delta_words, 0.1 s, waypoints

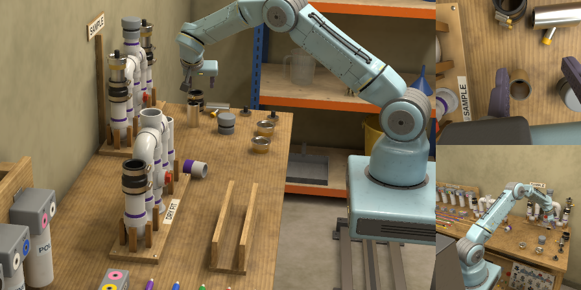R -58 775 2108, -1 88 47, 100 0 3, 56. Base. Camera 903, 1 42 91, 100 -3 0

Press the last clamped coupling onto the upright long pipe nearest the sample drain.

R left 16 down 21 away 62 tipaway 2 cw 6 B500500500
